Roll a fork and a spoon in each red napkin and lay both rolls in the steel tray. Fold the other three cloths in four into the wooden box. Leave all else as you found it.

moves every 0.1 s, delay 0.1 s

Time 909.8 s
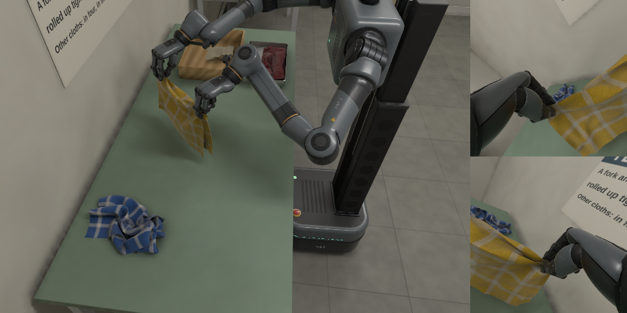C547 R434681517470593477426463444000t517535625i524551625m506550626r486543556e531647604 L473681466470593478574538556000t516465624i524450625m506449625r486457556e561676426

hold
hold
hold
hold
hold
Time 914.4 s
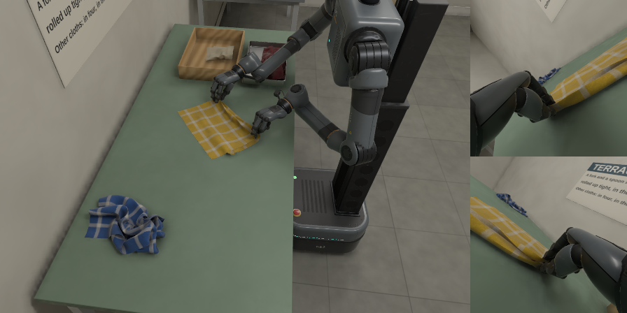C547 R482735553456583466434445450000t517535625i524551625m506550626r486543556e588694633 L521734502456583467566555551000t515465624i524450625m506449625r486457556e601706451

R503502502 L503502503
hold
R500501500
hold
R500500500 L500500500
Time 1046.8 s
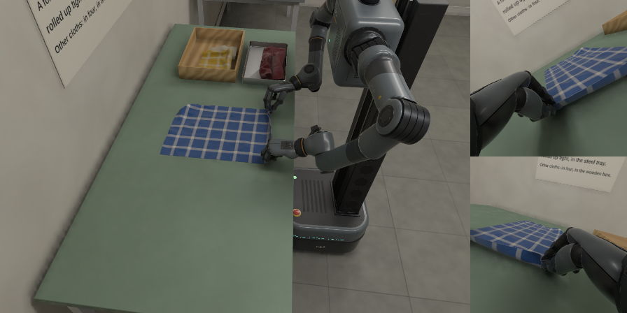C547 R537735538463582456408462508000t517540625i524553625m506548625r486543556e599688642 L531734469464591520592538493000t516463624i524450625m506453624r486458557e596634405

R504499499500500499500t500490499i501512500m500516500r500498508 L504499499499500499500t501508499i501487501m500481501r500500506e495495501
R506499499500500498500t499481499i501514499m500520500r500500507 L506499500499500498500t501516499i502479500m500477501r500502509
R507499500499500498500t499480500i502517499m500520501r500500506 L507499500500500497500t500518500i502483500m500480501
R508499500499500498500t500489500i501510499m500511500r500499504 L508499500t500510500i501489499m500490500r500501504
R508498499500500498500i500505500m500504500 L507498500500500498500i500496499m500497500
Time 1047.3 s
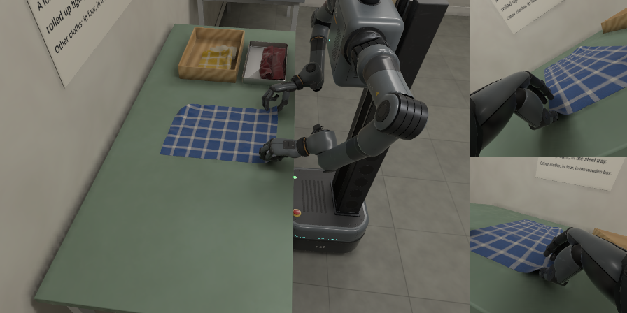C547 R540735538465582456407465508031t517523623i526570624m506570624r487541565e600687642 L533734468467592520593535492031t517477623i526430625m506429625r487460566e594631405

R507497499500500497500e499498502 L506497499500500498500i500499500
R505497499 L505497499500500498500
R504497500500500498500 L505497500500500497500
R504497500500500497500 L505497500499500497500
R504496500500500497500 L504496500499500497500
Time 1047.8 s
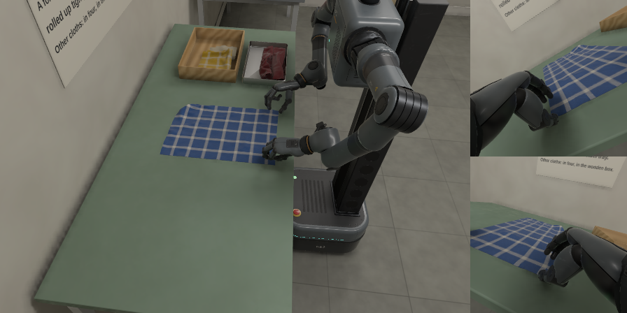C547 R543733538469584456405470508034t517521623i526572625m506572624r487540567e601687643 L537732468471594519595530492034t517479623i526428625m506428625r487460567e592625406

R504495500500500497500 L503496500500501497500
R503495500499500497500 L502496500500500497500
R501495499499500497500 L501495500500500497500
R501495500500500497500 L501494500500500497500
R500494500500500497500 L500494500500500497500
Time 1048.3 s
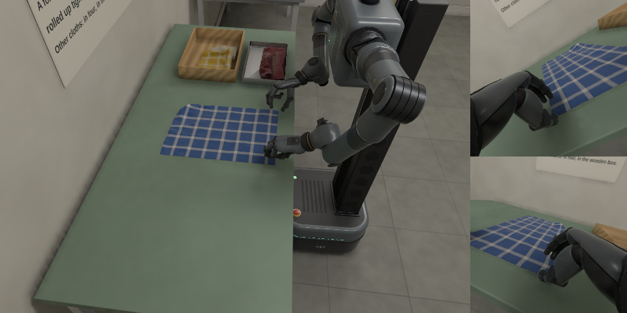C547 R545730538474585455403475508034t517521623i526572625m506572624r487540567e601686644 L538730468477595519597525492034t517479623i526428625m506428625r487460567e589619408

R499494500 L500494501
R499494500500500499500 L499494500500500499500
R499493500500500498500 L498493500500500498500
R498493500 L498493500
R498493501500500499500 L498493501499500499500
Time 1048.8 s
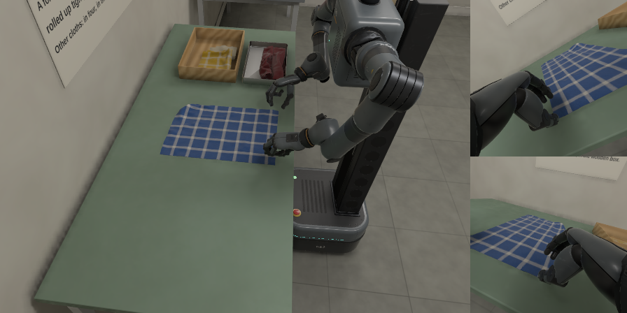C547 R544727538477586455403478508034t517521623i526572625m506572624r487540567e600685644 L538726468480596519597522492034t517479623i526428625m506428625r487460567e586613411

R497493501500500498500 L497493501499500498500
R497493500 L497493500
R497493500500500499500 L497493500500500499500
R496493500500500498500e493497502 L496493500500500499500
R496493500e492497502 L496493500500500498500
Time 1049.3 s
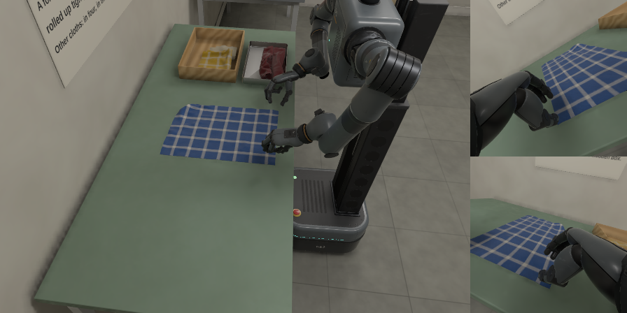C547 R543724538479587455402481508034t517521623i526572625m506572624r487540567e599685645 L536723468482597518598519492034t517479623i526428625m506428625r487460567e584607413

R497494500 L497495501
R498496501500500499500 L499497501
L500498500
hold
hold
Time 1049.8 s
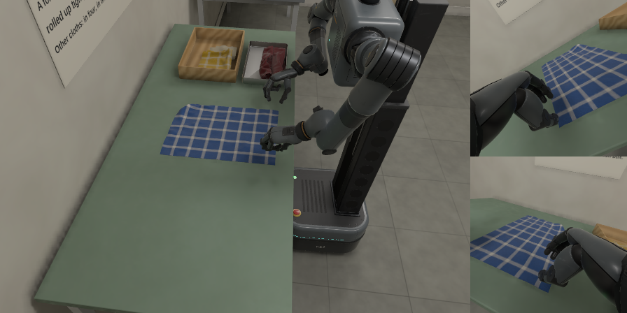C547 R542721538481587455402483508034t517521623i526572625m506572624r487540567e597684645 L535721468484597519598518492034t517479623i526428625m506428625r487460567e583603416

R493499500502500499500t500498500i500502500m500502500 L492499502499500499500t500502501i500498500m500498500
R485498501504501498500t500493500i501507500m500508500 L483499504498500498500t500507500i501492500m500493500
R475497502507502497500t500489500i501511500m500512500 L474498506497501497500t500511500i501488500m500489500
R469497503510503496500i501509500m500509500 L468497507496501497500m500491500
R470496502510502495500e467503487 L468497508496501497500
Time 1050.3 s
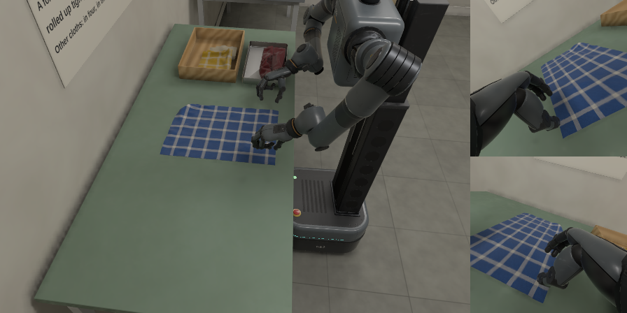C547 R532721539484592464401486509054t517512624i527582625m506583624r487540567e588686641 L525720471488598514599513490054t516488623i527417625m506418625r487460567e584608413

R473496502509502495500e469500488 L471498507497500498500
R474498502508502496500t500499500e473500488 L472498505497500499500e519552480
R474501502508502497500e476500488 L472501503496500499500e519563482
R473503502508502497500e477500488 L472504504496500498500
R470507502507501497500e477499487 L469508507497501498500
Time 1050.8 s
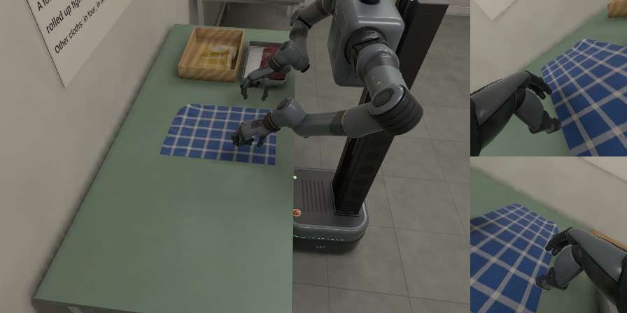C547 R519721541489597478401492511057t517510623i527584625m506584624r487540567e576686636 L511720473492599509599509489057t516490623i527416625m506416625r487460567e590627406

R468511502507501496500e478498487 L466512507497501498500
R468512502507501496500e478497485 L466513507496500498500
R468511502507501497500 L467512506496500498500
R468512502508501497500 L467511505497501498500
R469512502508502496500 L467511505497501498500
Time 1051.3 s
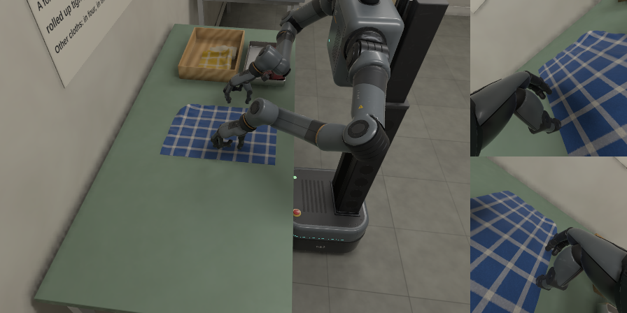C547 R500727542497600493401498512058t517510623i527584625m506584624r487540567e562685626 L492727476498600503599502487058t516490623i527416625m506416625r487460567e578654409

R475509501506502497500 L473509505497500499500
R482506501504501499500 L481506504498500500500
R491503501502500500500 L491503501499500500500
hold
L501499500
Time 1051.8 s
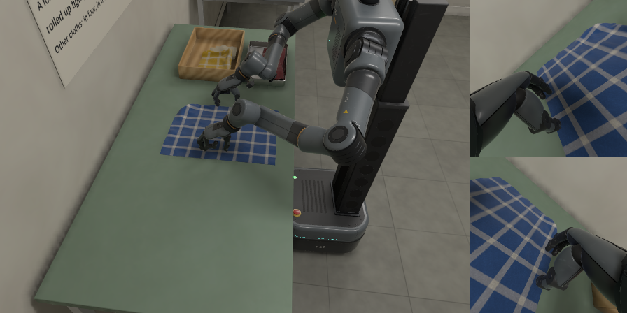C547 R492731543500600500401500514058t517510623i527584625m506584624r487540567e557684621 L483731478500600500599500486058t516490623i527416625m506416625r487460567e571661413

hold
L500500500
R500502500 L500502500
R501504500 L501504500
R501507500 L501507500
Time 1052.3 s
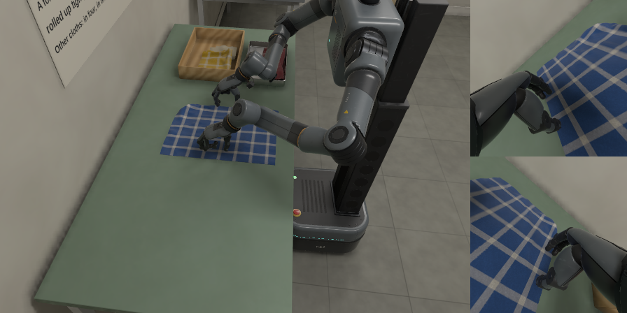C547 R492731543500600500401500514058t517510623i527584625m506584624r487540567e557684621 L483731478500600500599500486058t516490623i527416625m506416625r487460567e571661413

R501509500 L501509500
R501509500e500500501 L501509500
R500509500 L500509500
R500508501 L500509501
R501508500 L501509500
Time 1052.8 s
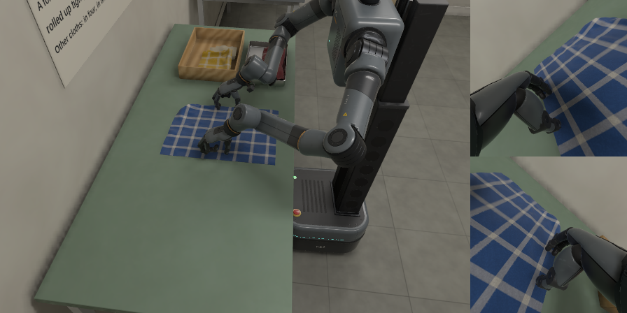C547 R492736543500600500401500514058t517510623i527584625m506584624r487540567e558685621 L483736478500600500599500486058t516490623i527416625m506416625r487460567e572665414

R501506500 L501507500
R500504500 L500505500
L500503500
hold
R500503500
Rm500500501 Lt501500500
Rt500503500i500497500m500498501 Lt501496500i500502500m500503500
R499503500t500506500i500495500m500495500 L498502500t500494500i500504500m500505500
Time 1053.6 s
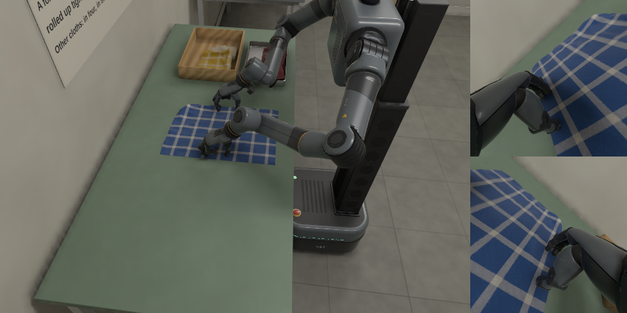C547 R493738543499600500401499514058t517510623i527584625m506584624r487540567e558686621 L484738478500600500599500486058t516490623i527416625m506416624r487460567e572666414

R498503501i500495500 L497502500i500504500
R497503501t500505500i500495500m500495500 L497502500t500495500i500505500m500505500
R496503501t500505500i500495500m500495500 L497502500t501496500i500505500m500505500
R496503501i500495500m500496500 L496502500t501496500i500505500m500505500
R496503501t501504500i500495500m500496500 L496502500t500496500i499505500m500505500
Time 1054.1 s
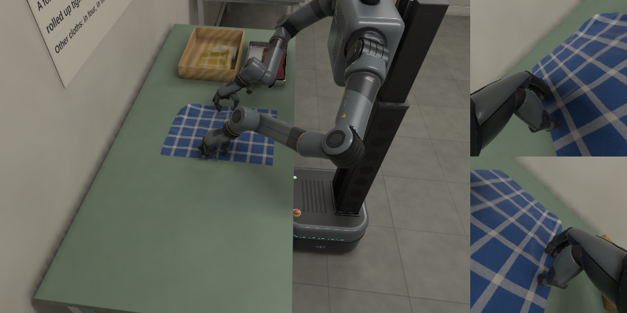C547 R491738543500600500401500514044t516515623i526575625m506576624r487540567e558685620 L482738478500600500599500486044t517485623i526424625m506425624r487460567e571666415

R496503501t501504500i500495500m500496500 L496502500t500496500i499506500m500505500
R497503501t501505500i500495500m500496500 L497502500t500496500i499506500m500505500
R497503502i500495500m500496500 L497502500t500496500i499506500m500505500
R497503502t500505500i500495500m500496500 L497502500t500496500i499506500m500505500
R496503501t500505500i500495500m500496501 L497502500t500496500i499506499m500505500
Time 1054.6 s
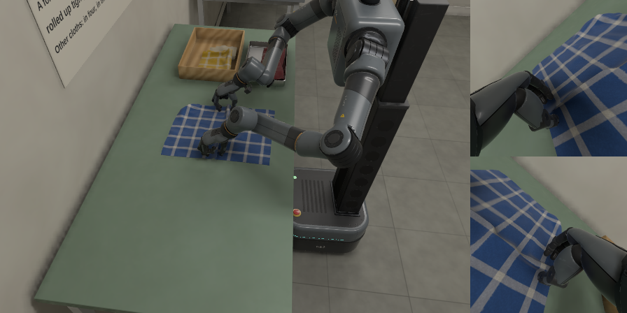C547 R490738543500600500401500514034t517518624i525568625m506570624r487540567e557685620 L481738478500600500599500486032t516480623i525431625m506432624r487460567e570667416

R496503501t500505500i500495500m500496501 L497502500t500495500i499507499m500505500
R497503501t500505500i500495500m500496500 L496502500m500505500
R497503501t500505500i500495500m500495500 L496502500t500495500i500504500m500505500
R496503501t500505500i500495500m500495500 L497502500t501495500i500503500m500505500
R496503501t500506500i499495500m500495500 L497502500t501494500i500504500m500505500
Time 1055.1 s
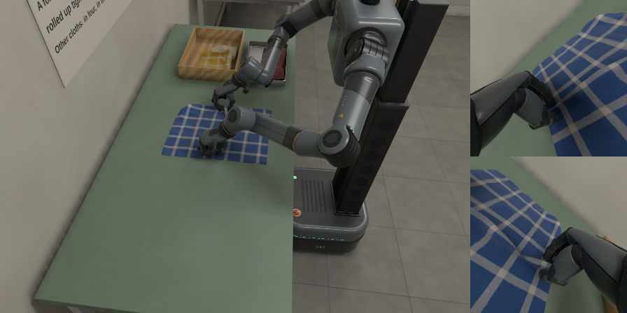C547 R488738543500600500401500514022t516524624i525561625m506563624r487540567e557685620 L479738478500600500599500486019t516475624i525440624m506440625r487460567e569667416

R497503501t501506500i499495500m500495500 L496502500t500494500i500504500m500505500
R497503501t501506500i499494500m500495500 L496503500t500494500i500504500m500505500
R496503501t501506500i499494500m500495500 L497503500t500495500i500504500m500505500
R496503501t500506500i499494499m500495500 L497503500t500494500i500504500m500505500
R497503501t500506500i499494499m500495500 L497503500t500494500i500504500m500505500
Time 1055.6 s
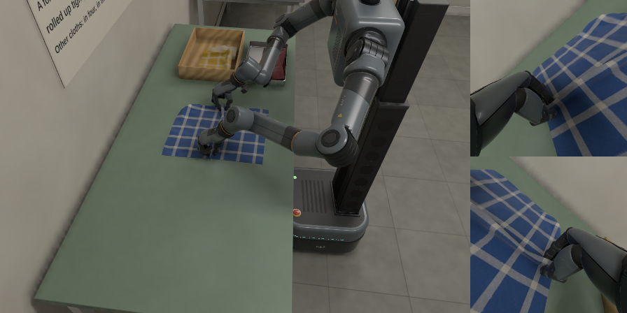C547 R486738544500600500401500514004t517532624i524551625m506554625r487540567e556685619 L477738479500600500599500486003t516467624i524446624m506448625r487460567e568668417

R497503501t500506500m500495500 L497503500t500494500i500505500m500505500
Rt500507500m500495500 Lt501493500i500505500
Rt500504499i500499500m500499500 Lt501494499i500502499m500502499
Rt501509497i500496498m500497498r500500499 Lt502488496i500505498m500505497r500500498
Rt502515495i499492497m500494497r500500497 Lt502483494i499508497m500508495r500500497
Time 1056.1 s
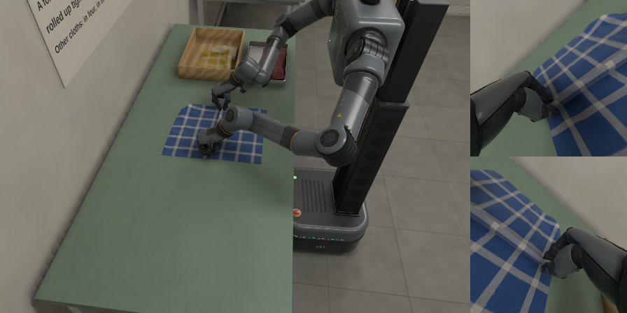C547 R486737544500600500401500514000t516535624i524549625m506550625r487540567e556684619 L477738479500600500599500486000t516465625i524449625m506451625r487460566e567668417

Rt502518495i499491497m500493497 Lt502482494i499509497r500500497
Rr500500497 Lm500508496r500500497
Rr500500497 Lr500500497
Rt502517494r500500497 Lr500500497
Rt502518494i499490496m500493496r500500497 L500502499t503481494r500500497
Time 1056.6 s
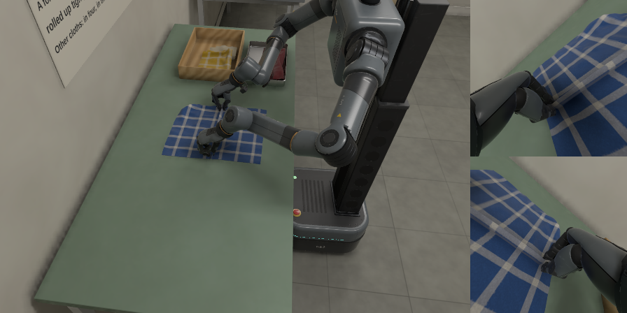C547 R486737544500600500401500514000t516536624i524550625m506549625r487540562e556684619 L477738479500600500599500486000t516464624i524450625m506451625r487460561e567668417

R500499501t502519493i499489496r500500497 L500498499t503480493i499509496m500509495r500500497
R500493501 L500492500
R499484500r500501498 L500483500r500499498
R500478500t503520493m500493496r500501498e495491503 L500477500e498484494
R500476500500499500500e494490504 L501474500r500499499
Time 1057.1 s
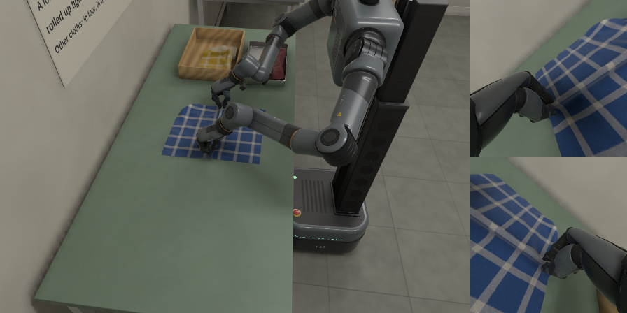C547 R486733544500600500401500514000t516536624i524549624m506548624r487541558e555684620 L477733479500600500599500486000t516464624i524450625m506451625r487459558e567666416

R499477501500498500500r500501499e495491504 L502475500500499500500r500499499
R497476501500498501500e495492504 L502476500500497501500r500499499
R497476500500497501500r500502499 L503476500500497502500
R497476500501497502500 L505476499500497502500r500499500
R497475501501497502500 L505476500500497501500
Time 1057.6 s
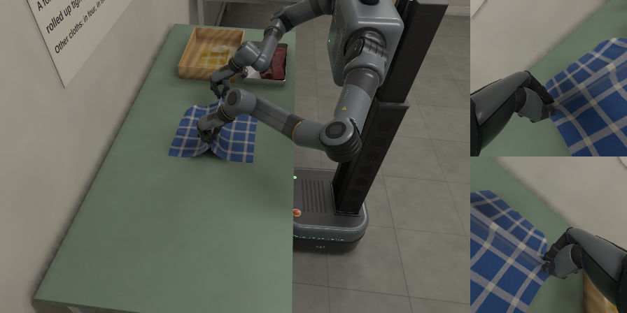C547 R484719544498600500400498509000t516536624i524549624m506548624r486543556e552678622 L478718478497600500600503491000t516464624i524450625m506451625r486457556e568657413

R497476500500497501500 L504476500500497501500
R496476500500497501500 L504476500500497501500
R496476500500496502500 L504477500500497502500
R495477500500496502500e495488505 L504477500500496502500
R493477500500495503500 L503477500500495502500
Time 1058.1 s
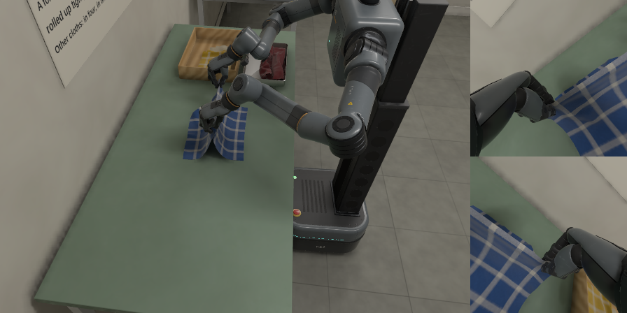C547 R482706544495600500400495503000t516536624i524549624m506548624r486543556e550673624 L480706478494600500600506497000t516464624i524450625m506451625r486457557e570651411

R490478499500494503500 L502478500500494503500
R489479499500494503500 L503479500500494503500
R488478499499494504500 L503479500500494504500
R489479499499494504500 L503479500500494504500
R489478499500494504500 L503479499499494503500e499491499
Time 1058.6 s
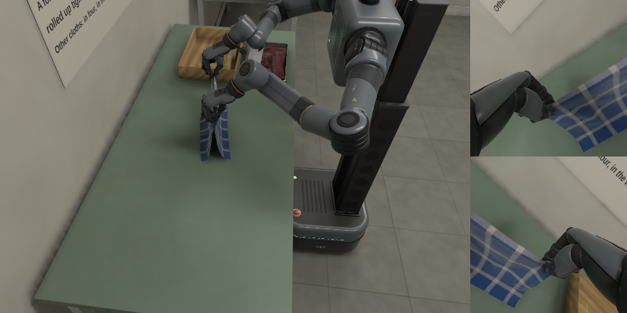C547 R476694543488599498401488491000t516536624i524549624m506548624r486543556e547668625 L481694478487599499599513509000t516464624i524450625m506451625r486457557e570647410

R489479499500494504500 L503479500499494503500
R488481499499494504500 L502481500500494503500
R486484497499494504500 L500484499500494504500
R484488495499494504500 L498488498499493504500
R481492493499493504500 L497492497499493504500
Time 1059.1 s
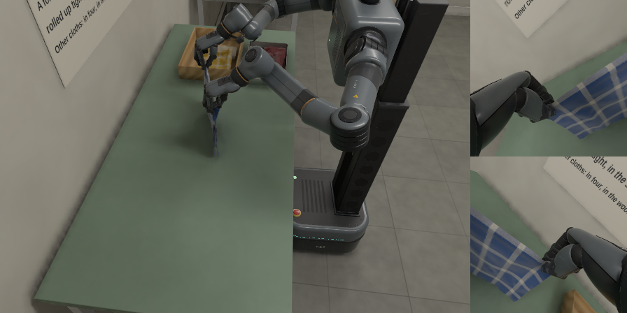C547 R468685542481598496404481480000t516536624i524549624m506548624r486543556e545664625 L482684477481598496596519520000t516464624i524450625m506451625r486457557e569645410

R479495491499492504500 L495495497498493504500
R479497491498492504500 L495497496498492504500
R479497491498492505500 L495497496499492504500
R479496491498493505500e494494495 L495497496499492504500
R479496491498493505500e494494494 L496497497498493504500
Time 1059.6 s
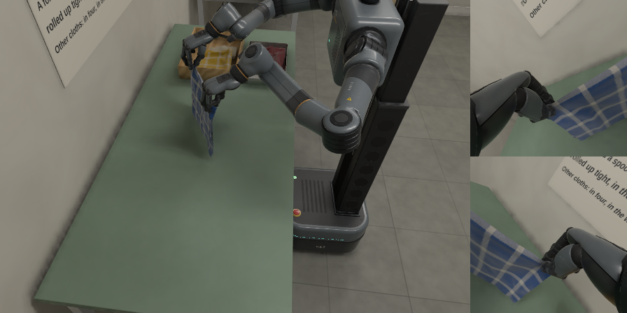C547 R456682536475596490409473467000t516536624i524549624m506548624r486543556e542662622 L479682475475596490590527533000t516464624i524450625m506451625r486457557e565649412

R479497491498492505500 L495497497498493505500
R479498490498492504500 L495497496498492505500
R480499489498493504500 L495499494498493504500
R481500487498494504500 L494501493499494503500
R483503486499495503500 L493503491499494503500
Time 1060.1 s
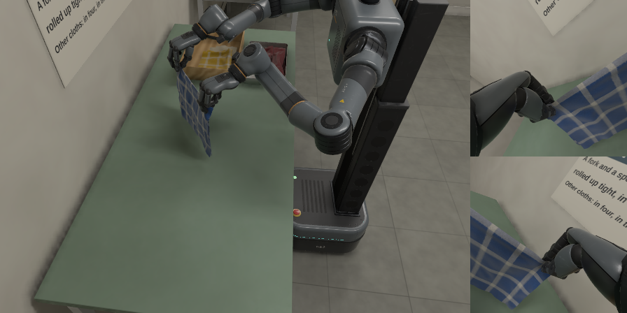C547 R445681530470594484417465456000t516536624i524549624m506548624r486543556e538660616 L475681472469594484583535543000t516464624i524450625m506451625r486457557e561653415

R484504484498495503500 L492503489498495503500
R484504484498496503500 L492504489498496502500
R484504484498496503500 L493505489499496502500
R484504483498495503500 L493505489499495503500
R484505483499495503500 L492504489498495503500
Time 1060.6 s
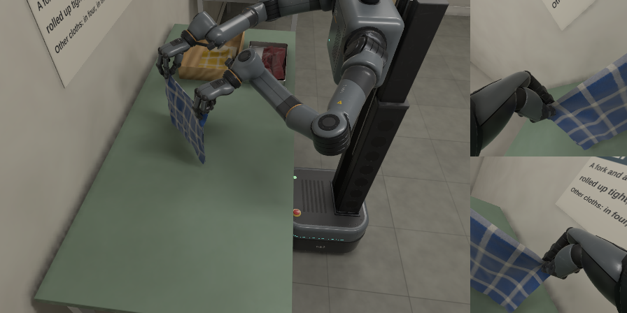C547 R436684521467592478423460450000t516536624i524549624m506548624r486543556e535659606 L471684466467592478577540550000t516464624i524450625m506451625r486457557e561655416

R483504484499496503500 L492504489498496502500e497498501
R484504485498496503500 L493504490499496502500
R488503487498497502500 L494504491499496502500
R491502491499498501500 L496502494499497502500
R495500496 L498501497
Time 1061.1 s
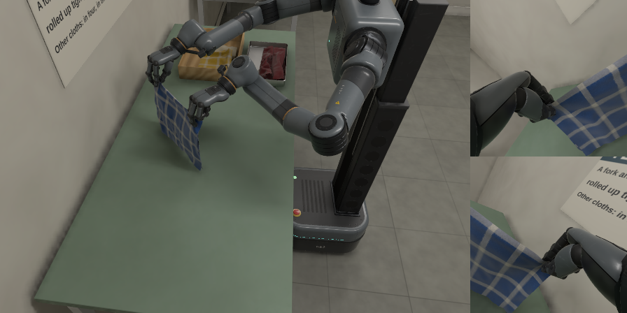C547 R428686513465590474428457446000t516536624i524549624m506548624r486543556e532657596 L467686461465590473572544554000t516464624i524450625m506452625r486457557e560655416

R499500499
hold
hold
hold
hold
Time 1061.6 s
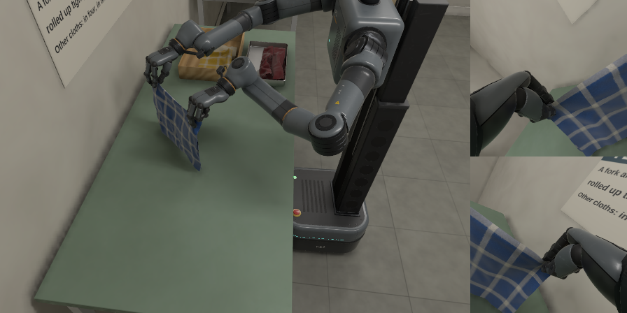C547 R428686513465590474428456446000t516536624i524549624m506548624r486543556e531657595 L467686461465590473571544554000t516464624i524450625m506452625r486457557e560655416

hold
hold
hold
hold
hold
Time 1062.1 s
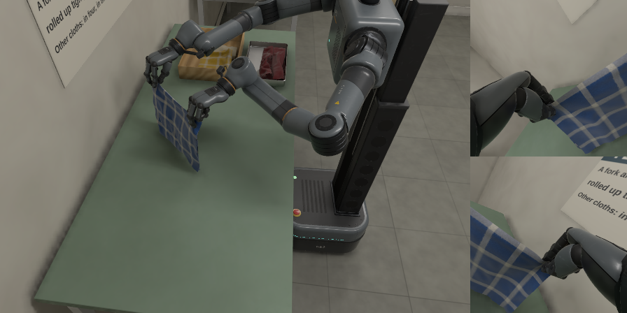C547 R428686513465590474428456446000t516536624i524549624m506548624r486543556e531657595 L467686461465590473571544554000t516464624i524450625m506452625r486457557e560655416

hold
hold
hold
hold
R501500500 L501500500
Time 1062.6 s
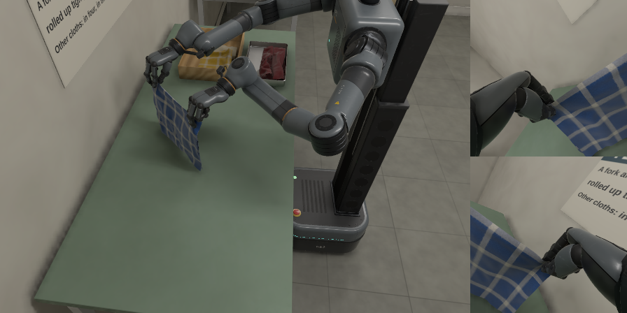C547 R428686513465590474428456446000t516536624i524549624m506548624r486543556e531657595 L467686461465590473571544554000t516464624i524450625m506452625r486457557e560655416

R503502502 L503502502
R506504505500499501500 L507504505
R510507508499499501500 L511507508
R513508510499500501500 L513508510499500501500
R515509512499500501500 L514508511
